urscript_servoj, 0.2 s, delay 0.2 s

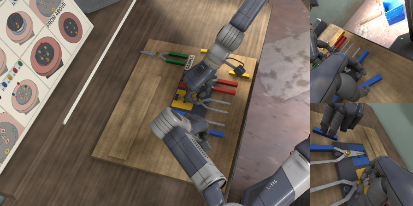R joints 35 101 -112 107 69 -34 40, 462 -41 50, 0 0 -100, 70 71 0, 2, tips 18 34 106, 18 57 108, 6 44 64, -10 41 58, -21 41 52. L joints 49 77 -88 90 112 -80 -72, 420 132 54, 0 0 -100, 35 94 0, 24, tips 15 -28 125, 23 -66 125, 7 -66 126, -10 -40 66, -21 -39 59. Torso joints 496. Base. Camera 267 815 1094, 24 -59 -77, -95 -32 -5
servoj([0.6183, 1.7577, -1.9465, 1.8674, 1.2074, -0.5993, 0.7013]) # right
rq_move(249) # right
set_thumb([0.018, 0.034, 0.106]) # right
set_index([0.018, 0.057, 0.108]) # right
set_middle([0.006, 0.044, 0.064]) # right
set_ring([-0.010, 0.041, 0.058]) # right
set_little([-0.021, 0.041, 0.052]) # right
servoj([0.8486, 1.3370, -1.5295, 1.5694, 1.9463, -1.3988, -1.2617]) # left
rq_move(193) # left
set_thumb([0.015, -0.028, 0.125]) # left
set_index([0.023, -0.066, 0.125]) # left
set_middle([0.007, -0.066, 0.126]) # left
set_ring([-0.010, -0.040, 0.066]) # left
set_little([-0.021, -0.039, 0.059]) # left
set_torso([0.496])
set_base([0.000, 0.000, 0.0000])

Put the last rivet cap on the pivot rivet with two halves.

servoj([0.6263, 1.7450, -1.9546, 1.8681, 1.1904, -0.5940, 0.7016]) # right
rq_move(254) # right
set_thumb([0.018, 0.037, 0.104]) # right
set_index([0.019, 0.054, 0.106]) # right
set_thumb([0.015, -0.027, 0.125]) # left
set_base([0.000, 0.000, -0.0001])
